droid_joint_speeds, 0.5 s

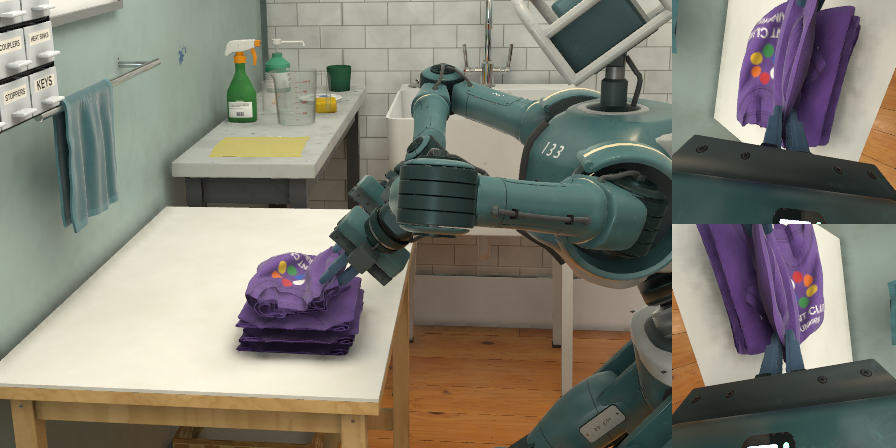R joints 105 46 -108 137 -137 63 10, 441 -86 871, 68 29 -68, 71 -2 70, 6. L joints 109 39 -112 132 -135 58 12, 447 54 869, 64 -33 -69, -72 2 -69, 7. Torso joints 249. Base. Camera 303 1526 1406, 9 -95 -29, -100 -8 -2

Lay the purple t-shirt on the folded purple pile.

[-0.11, -0.01, -0.04, 0.06, -0.26, 0.06, 0.10, 0.95, -0.11, 0.00, -0.03, 0.06, -0.26, 0.07, 0.11, 0.95, 0.000, 0.000, 0.000, 0.000]
